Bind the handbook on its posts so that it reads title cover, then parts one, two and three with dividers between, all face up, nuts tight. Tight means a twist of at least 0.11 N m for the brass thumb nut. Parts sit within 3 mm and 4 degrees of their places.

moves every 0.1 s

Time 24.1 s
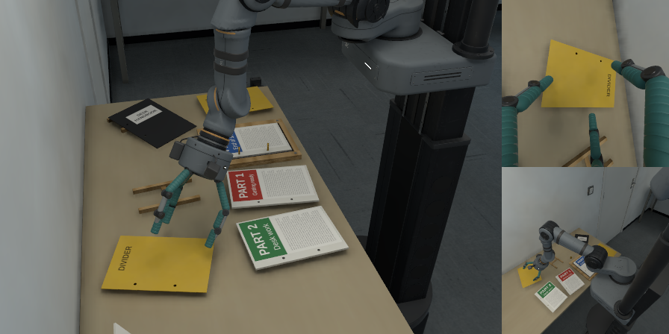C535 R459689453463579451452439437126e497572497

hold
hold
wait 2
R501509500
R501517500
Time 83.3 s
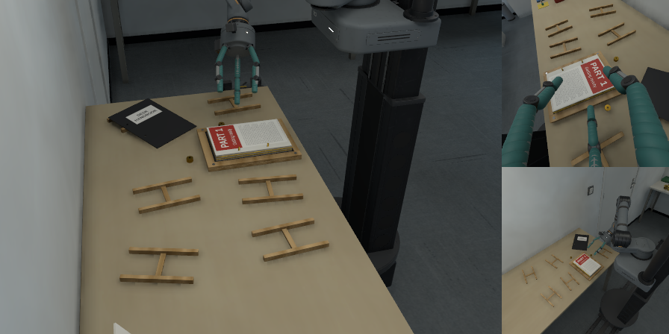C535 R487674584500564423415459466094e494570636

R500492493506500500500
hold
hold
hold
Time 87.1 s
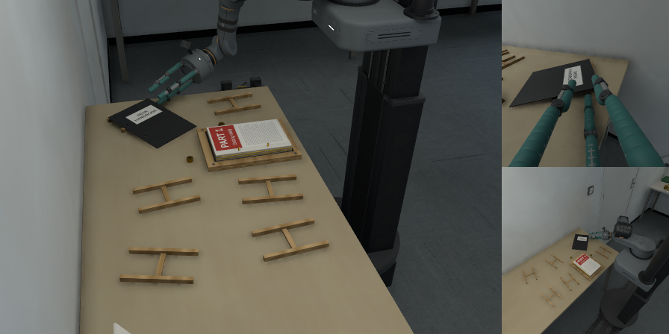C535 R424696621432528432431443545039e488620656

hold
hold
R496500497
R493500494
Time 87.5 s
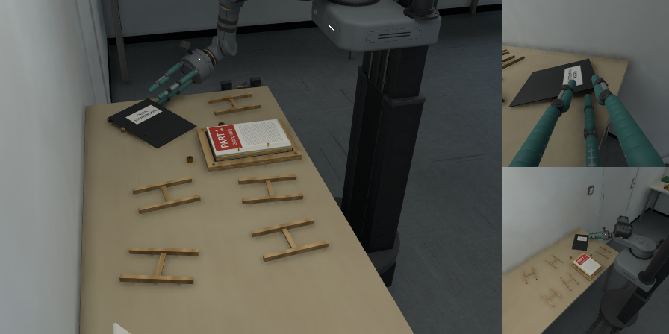C535 R423696621432528432431443546039e488620655

R492500492
R493501491
R492501491
R493500492500500501497
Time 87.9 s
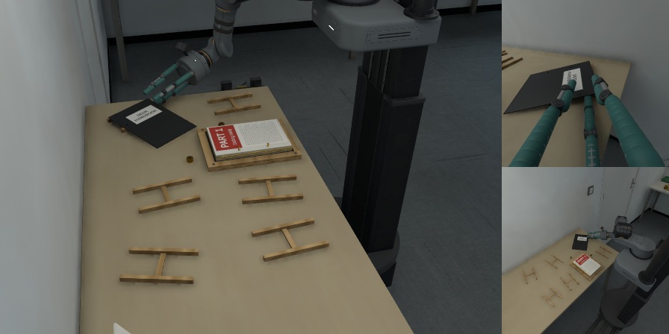C535 R420696618432528432431443546039e486621652

R495498495
R498496498499500500490
R500493499499500501500
R500492499499500502486
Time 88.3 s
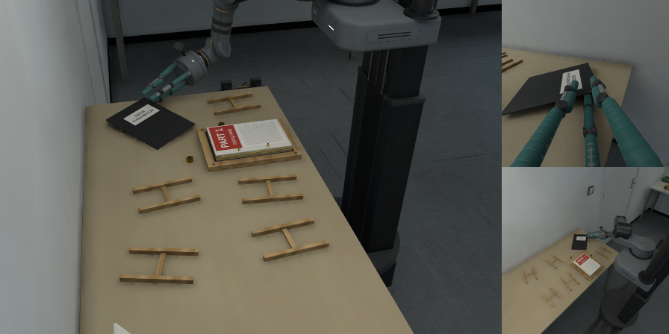C535 R419694616432527432432443546029e485620651

R499492499498500502500
R499493498498500501474
R498495498498499501500
R498497498
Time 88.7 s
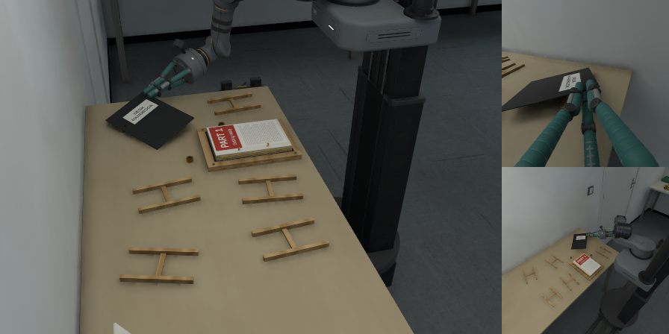C535 R418691615432524431433443547009e485619651

hold
R500499500
R500497500
R500495500
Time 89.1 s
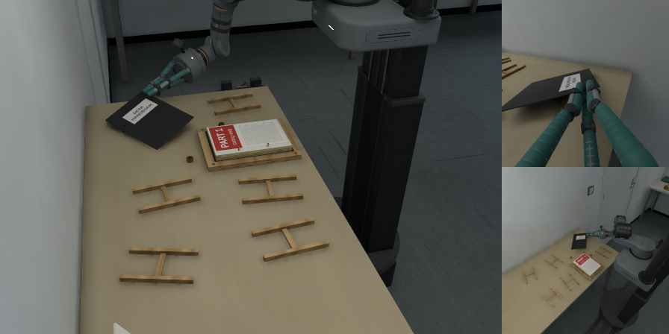C535 R418691615432523431433443547008e485619651

R500492500
R500489500
R500485500
R500484500
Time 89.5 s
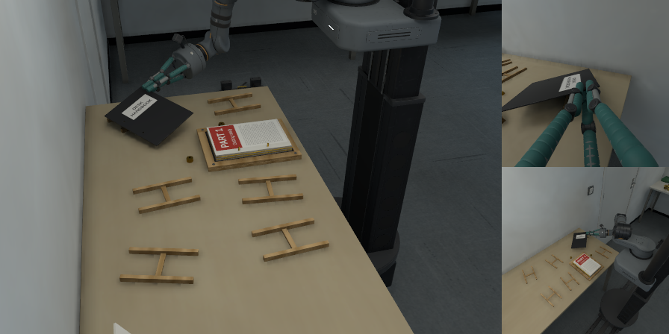C535 R418686615432523431433443547008e485614651

R500490499
hold
R500500500
hold
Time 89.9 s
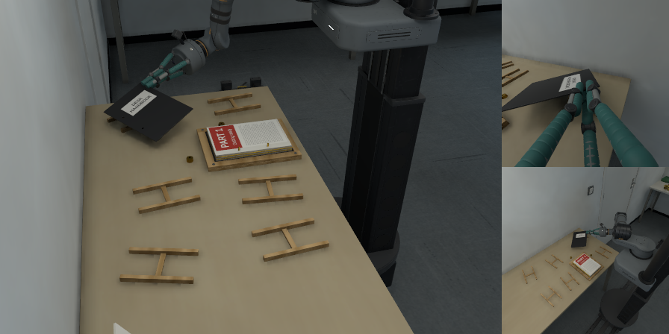C535 R418684615432523431433443547008e485612651

R502498499499499500500
R511493495499493500500
R521489490498487499500
R527489486497483499500
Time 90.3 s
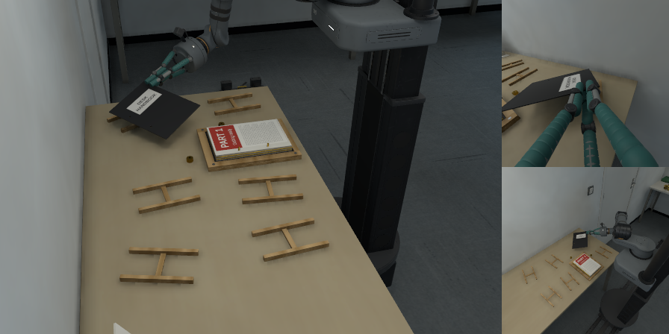C535 R423681613439523424428444541008e484610652

R529492483497481499500
R529496481497482499500
R529498479497482499500
R530501477497482499500
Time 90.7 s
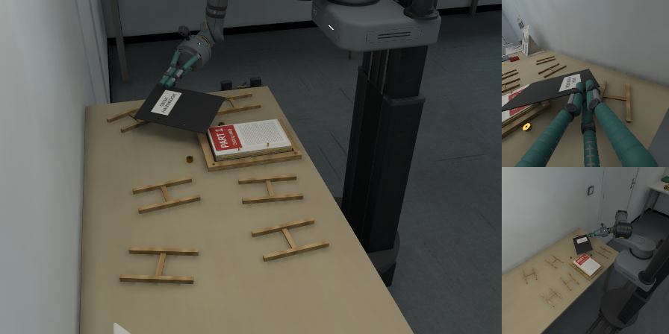C535 R435679604462521410419446522008e482610654

R531503476497482498500
R532503473497482498500
R531504473498482499500
R532505471498482499500
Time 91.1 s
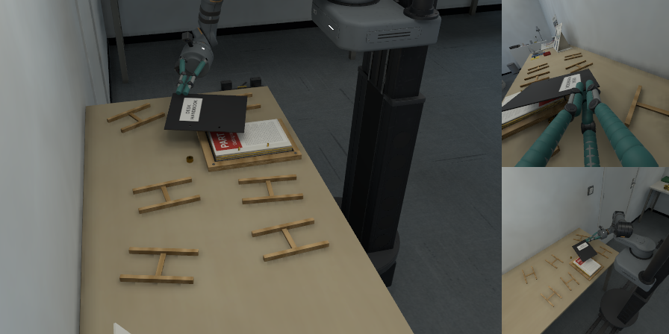C535 R449680593489518402414448500008e477613650

R533506470497482498500
R534507472498485498500
R534508475498488499500e499509481
R531507482499493500500
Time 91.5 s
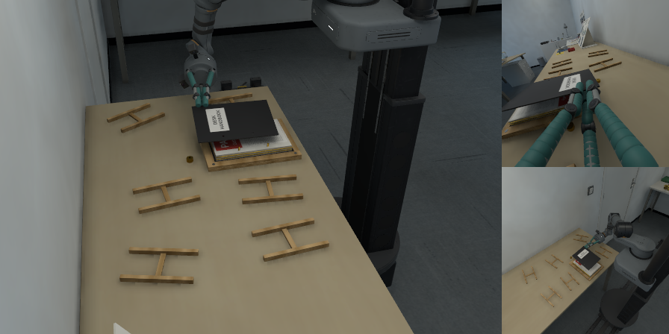C535 R464684581512515402415450482008e474617642

R526506489
R515503495
hold
hold
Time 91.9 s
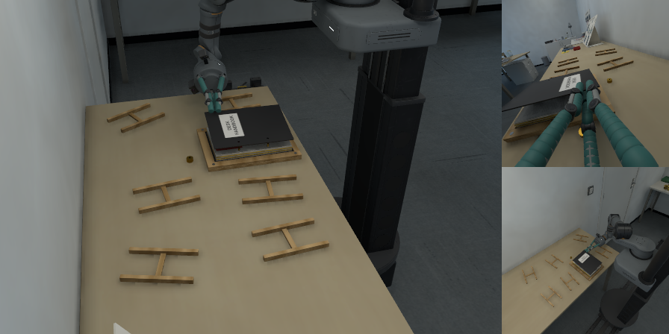C535 R471685578514515402416449480008e476617641

hold
hold
hold
R501505500499500498500
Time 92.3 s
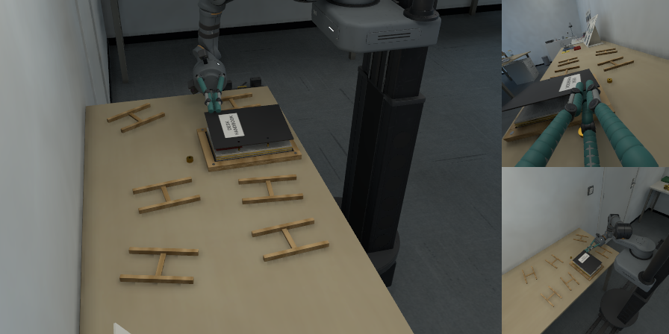C535 R471685578514515402416449480008e476617641

R501510500
R500509500500501499500
R500506501
R500504501
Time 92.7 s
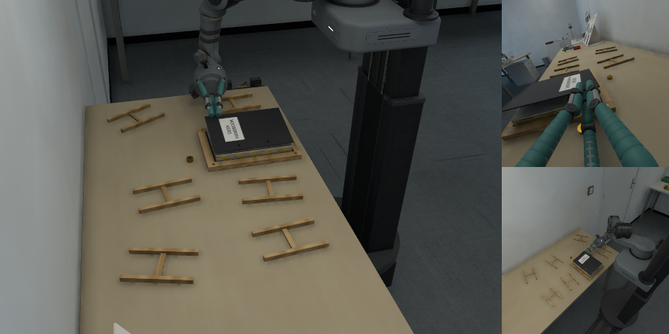C535 R471689578514515402415451481008e476621641

R500502501
R499501500
R498501499
R500501498
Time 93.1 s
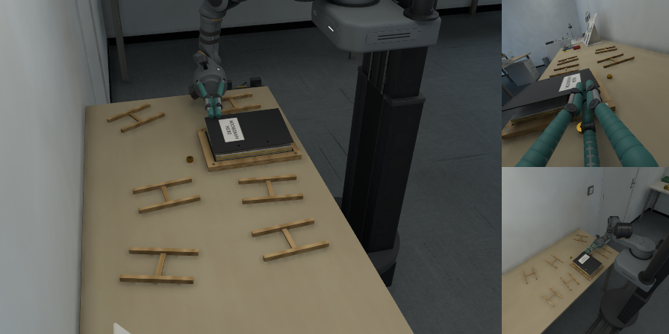C535 R471689578514515402415451481008e476622641

R502502499
R502502500
R502501502
R500501501
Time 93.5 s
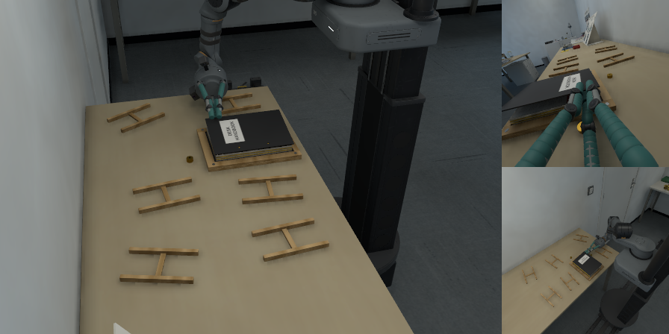C535 R472690578513515402415451481008e477623641

R499501501
R499501501
hold
hold
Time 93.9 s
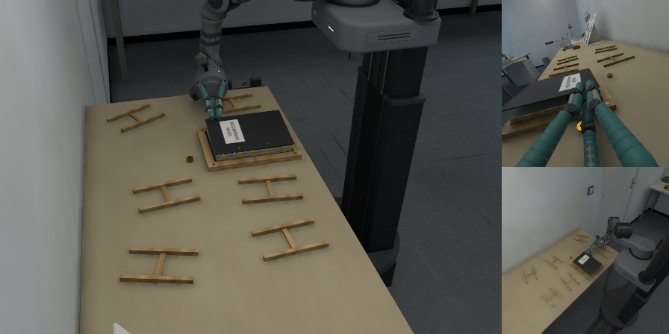C535 R471690578513514402415451481008e477623641

hold
R499498501501500500511
R499495501501500500523
R499494501504500501500
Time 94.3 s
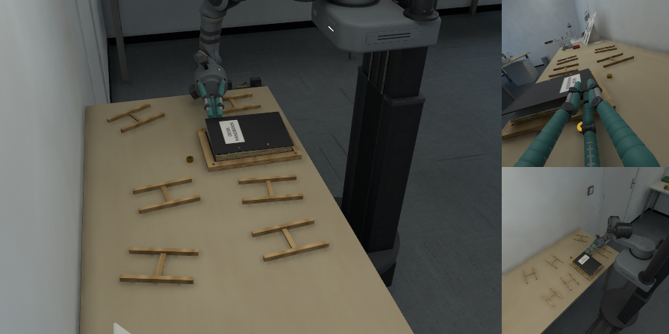C535 R471689578513516402415451481019e477622641

R500494501507499501528
R500494502510499501500
R499495504511500501524
R499494505512500502500
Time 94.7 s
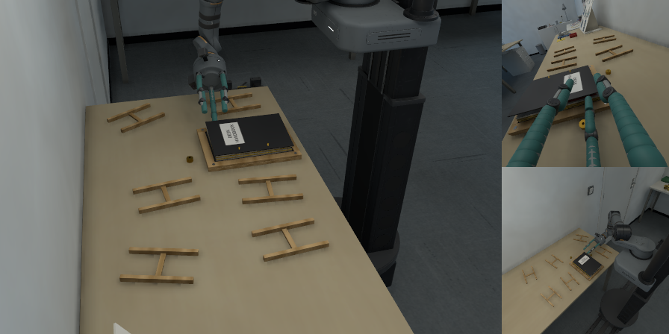C535 R471687579513531406416453473054e476609640

R498492505513499502519
R498488506514499502500
R498483505515499502522
R499477502514499502500
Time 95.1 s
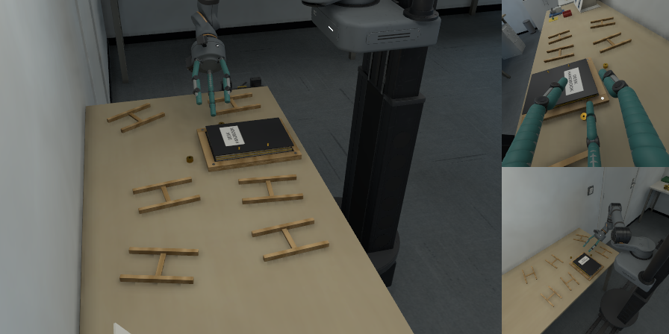C535 R470681582511552415418457463079e479590635

R500475498513500501519
R501480493512500501500e516459472
R501486490511499501500e513471472
R501493493
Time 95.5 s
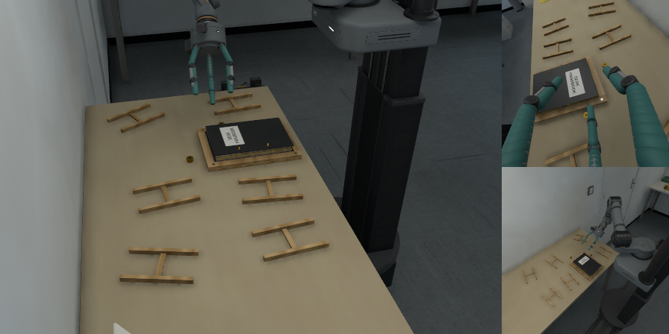C535 R470672579510566426419463456093e485571623

R500498498502499500500
hold
hold
hold
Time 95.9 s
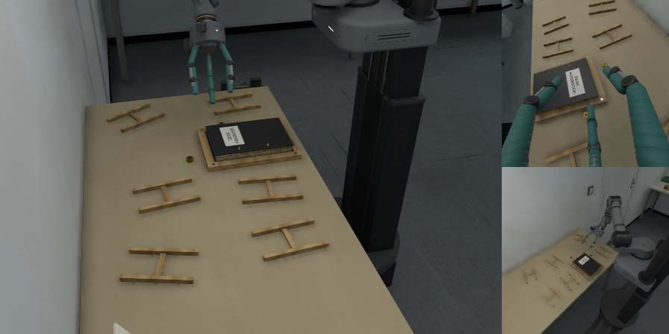C535 R470672579510567426419463455093e486570621

R502500500500497502500
R506499502503490506500
R512496503507481511500
R516494505509471516500
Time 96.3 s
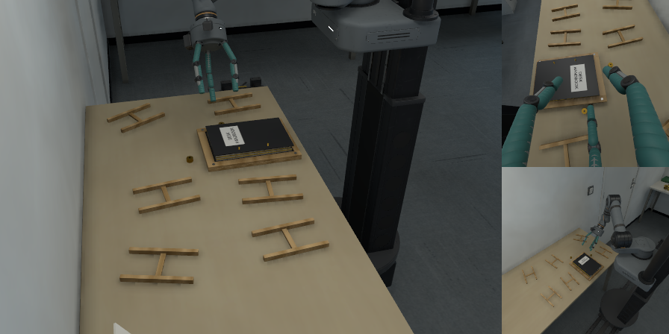C535 R474671580516573434435457437093e487566618

R518492509511461521500
R517489513512453524500
R512485515512448525500
R506482516512444525500e511455470
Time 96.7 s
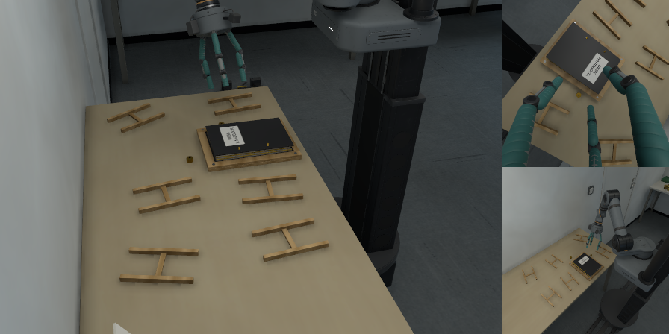C535 R480666586523591464512461409093e495553605

R500479515512442524500e513456471
R493478514511444521500e525465472
R491477507509449518500e530474475
R492479502508456515500e526479481
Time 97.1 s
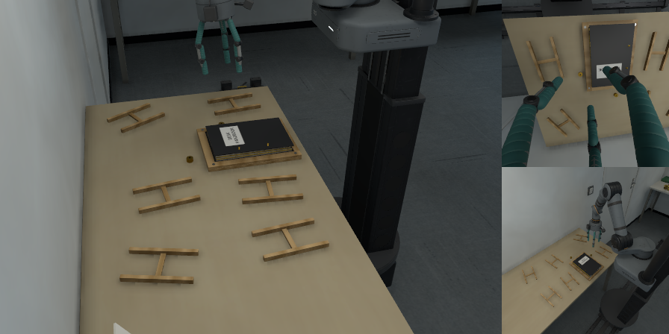C535 R477656590508599493584489446093e505536593

R491483500507466511500
R492489500505478507500
R496494499502489503500
hold
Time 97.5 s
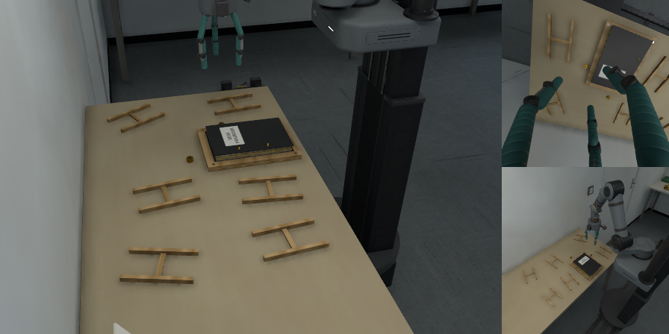C535 R475651590500600500596500472093e512531589

hold
hold
R500502500
R500506500500500500500e500506500
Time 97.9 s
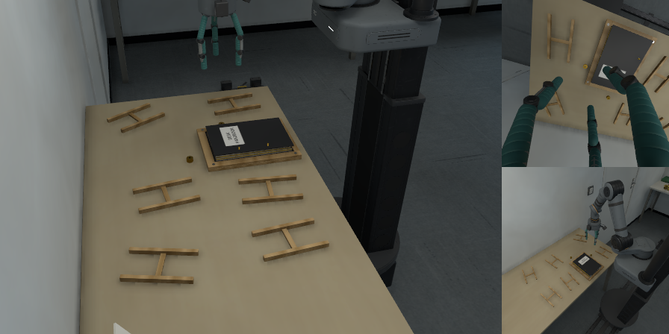C535 R475652590500600500596500472093e512532589

R500513500e501514500
R500520500e500520500
R500525500e497522500
R500524500e496521500
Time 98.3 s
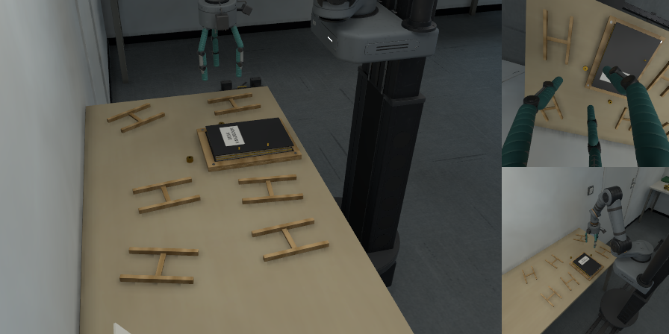C535 R475662590500600500596500472093e511539589

R500519500e499518500
R500518500e500518500
R500517500e501518500
R500518500e501518500
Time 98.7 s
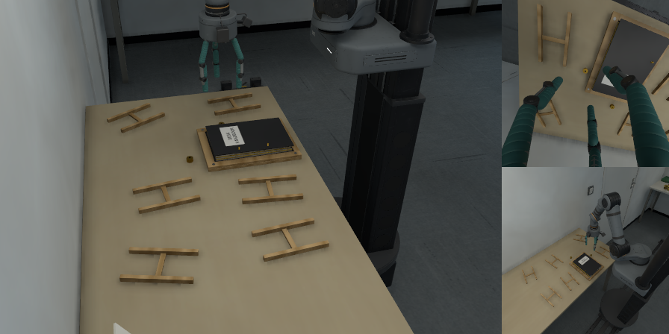C535 R475670590500600500596500472093e511548589

R500518500e501518500
R500519500e500519500
R500519500e500519500
R500519500e500519500
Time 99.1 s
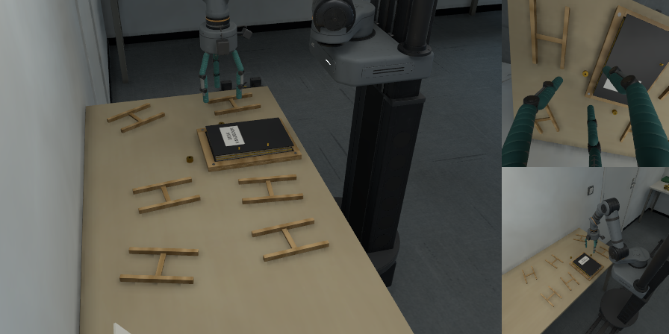C535 R475678590500600500596500472093e511556589

R500516500e502517500
R500510500e505514500
hold
hold
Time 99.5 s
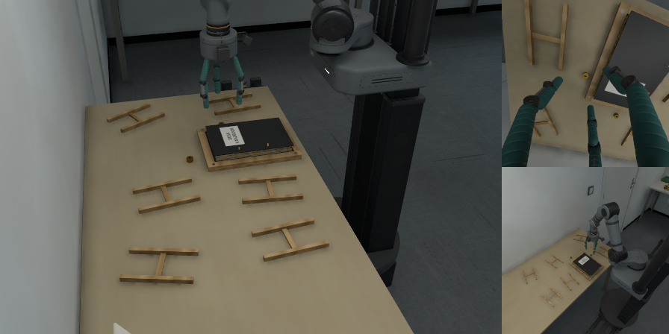C535 R475681590500600500596500472093e512562589

R500501500
hold
hold
R500505500500500500487
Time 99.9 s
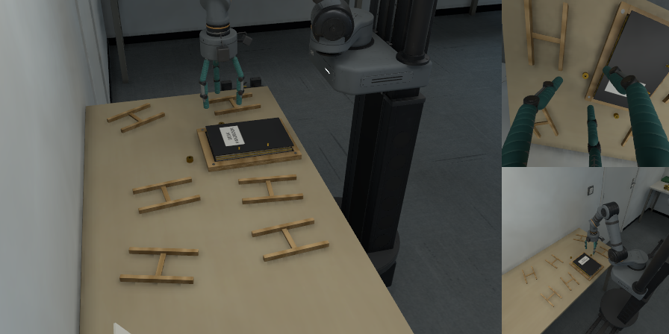C535 R475682590500600500596500472093e512562589

R500510500500500500473
R500511500
R501511500500500500465
R500511500
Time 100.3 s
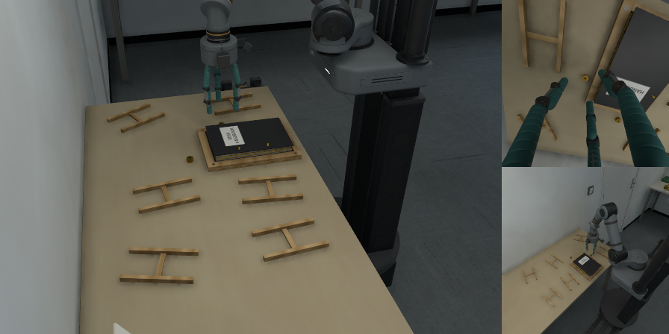C535 R475687590500600500596500472068e509564589

R500511500500500500467
R500511500
R500511500
R500506500
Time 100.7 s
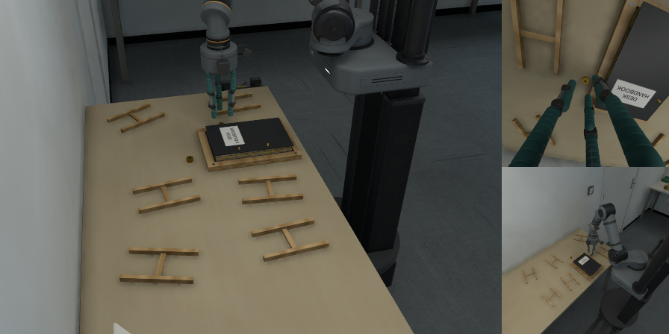C535 R475692590500600500596500472040e505567589

R500502500
hold
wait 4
R499508499501500500494
R498516499
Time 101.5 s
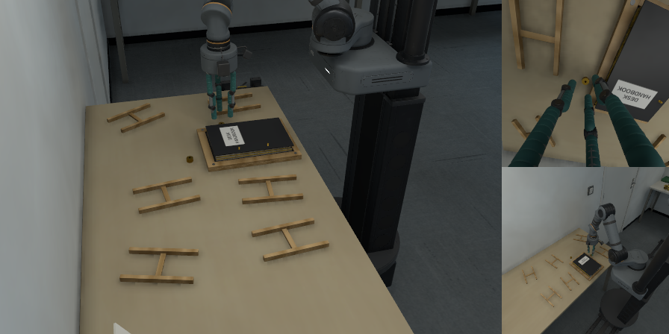C535 R475693590500600500596500472038e504568589

R498517499
R499514499
R500511500
R501509500
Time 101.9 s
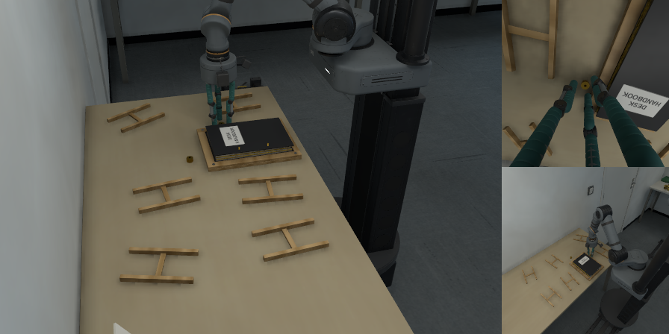C535 R474700589501600501596500472034e499572588

R500505500
R500502500
hold
R500500500500500501495
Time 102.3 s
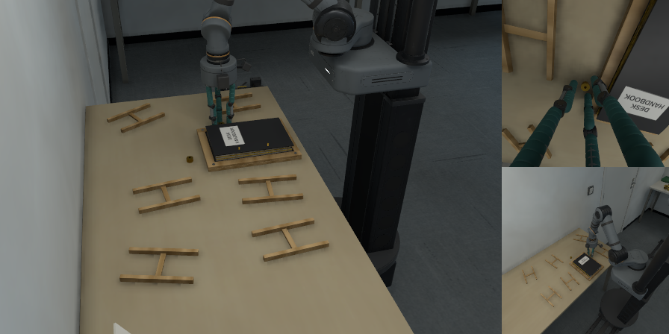C535 R474701589500600501596500472034e498573588

hold
hold
hold
R500500500500500500478
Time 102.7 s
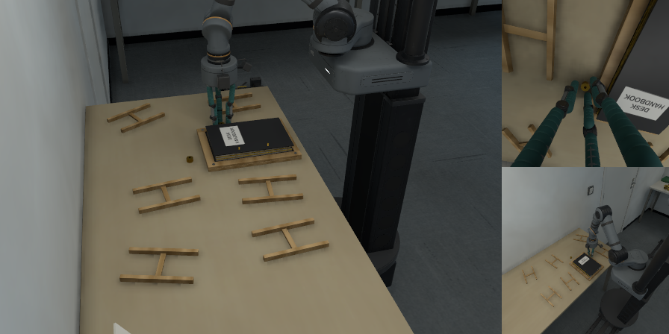C535 R474701589499600501596501472028e499573588

hold
hold
hold
hold
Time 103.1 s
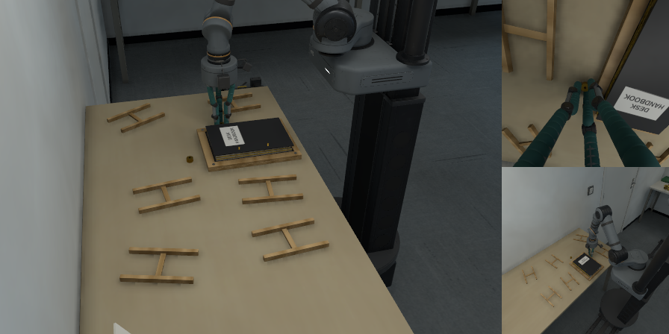C535 R474701589499600501596501472016e499573588

hold
hold
hold
R502485498500495500500
R505469495500489500500
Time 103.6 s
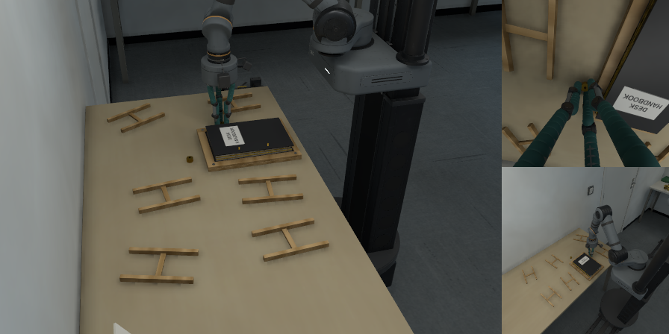C535 R474699589499600501597501475016e501571588

R508458492500480499500
R510454490500471499500
R512453487500467499500
R515455485500466499500
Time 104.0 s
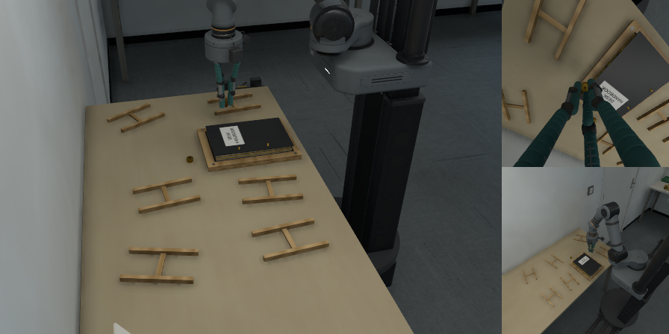C535 R478679585499600500599501514016e517559586

R520459479500465498500
R525467473500466498500
R529478467500466499500
R533489464500465499500e532496488
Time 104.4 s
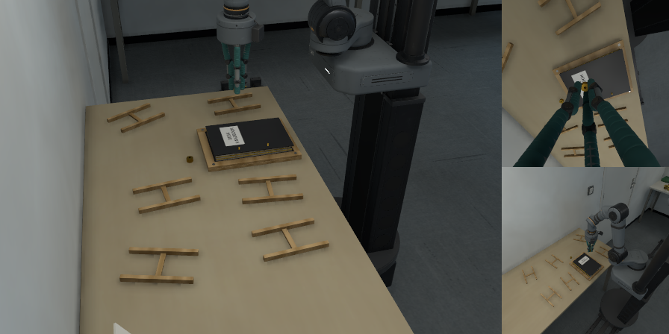C535 R489664573499600500579501561016e534553583

R535501463500465499500
R533512464500466499500
R529523468500466500500
R524532472499466500500
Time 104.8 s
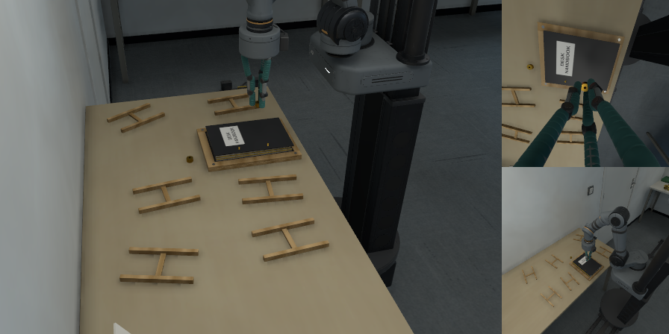C535 R503669558499600501537499593016e541553576

R519536478499467499500
R514536484499466499500
R509532490499466500500
R506524494499469500500
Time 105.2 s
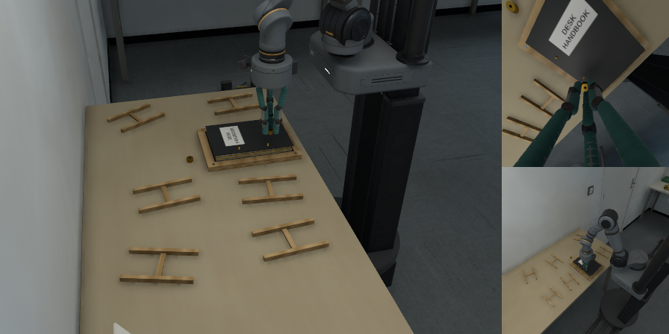C535 R510684550500600501485499599016e532558566

R504513497499481500500
R501504499
hold
hold
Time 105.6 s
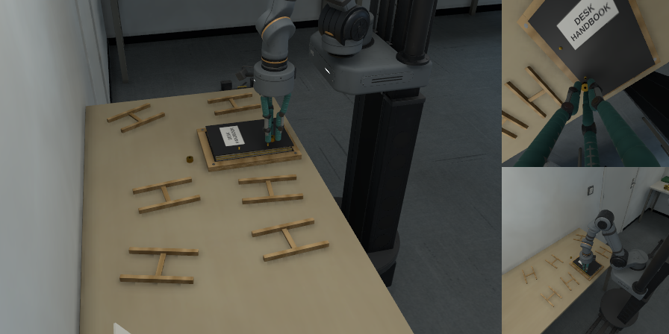C535 R511688550499600500469500595016e530559564

hold
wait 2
R496502502
R493503503500500499500
R493504503
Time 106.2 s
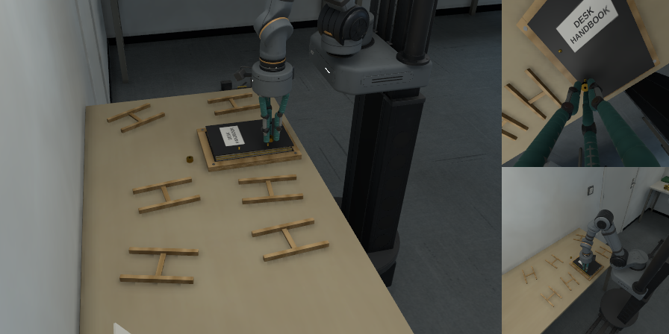C535 R509688550500600500469500595016e528560564

R496504502
R498503501
R499503500
R500504500
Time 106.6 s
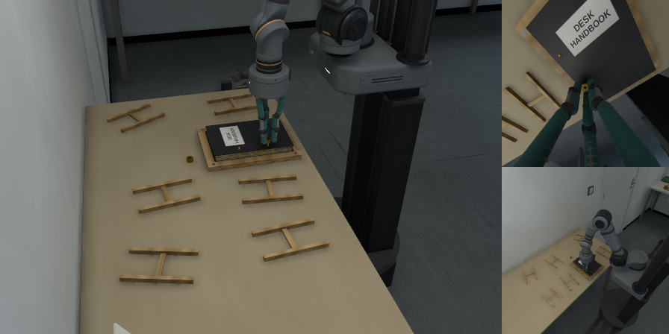C535 R508690551500600500469500595016e525561563

R500504500
R500504500
R500503500
R500502500
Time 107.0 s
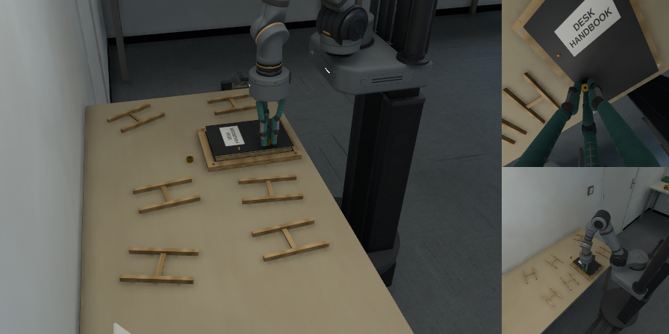C535 R508692551500600500469500595016e524562562

hold
hold
R499502500
hold
hold
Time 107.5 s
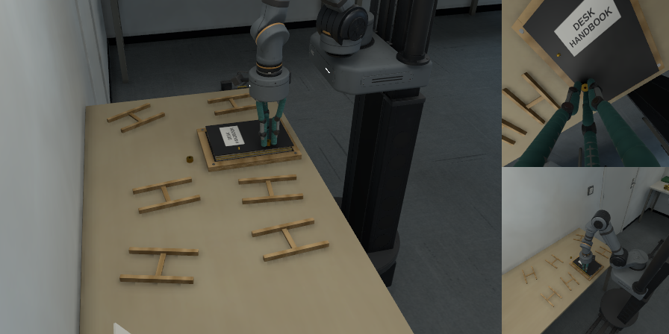C535 R508692551500600500469500595016e524562562

hold
hold
R500500500
hold
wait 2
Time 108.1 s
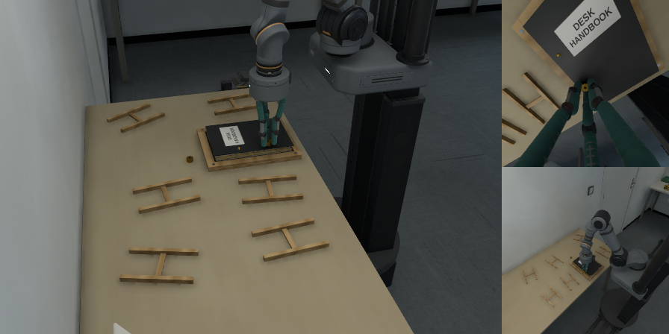C535 R508692551500600500469500595016e524562562

R500501500500524500506
R500502500500549500500
R500502499500558500500e508505499
R499502499501559500500e513507499
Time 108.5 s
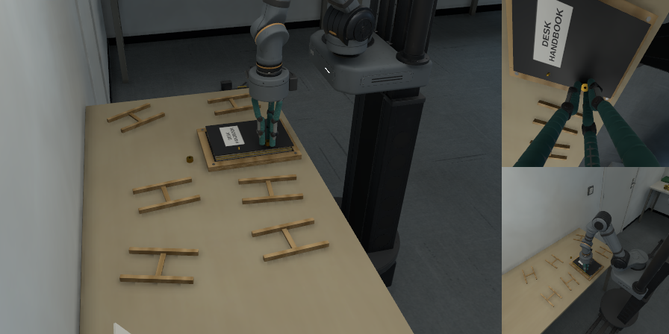C535 R508692551500600500537500593016e526563562

R500502500501559500500
R500502500500559501500
R499502500500559500500
R500502500500559500500
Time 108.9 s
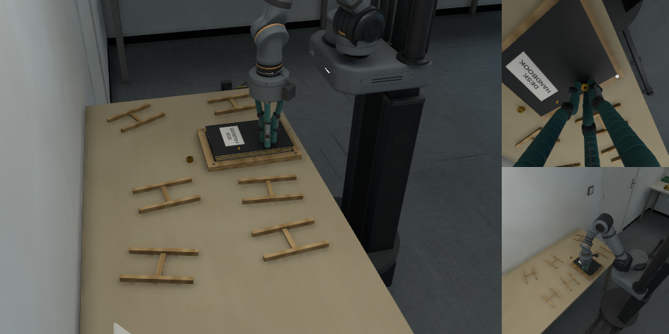C535 R508692551500600500596499529016e530564563

R500502500500559500500
R500502500500560500500e506505501
R500502500500559500500
R500502500500559500500
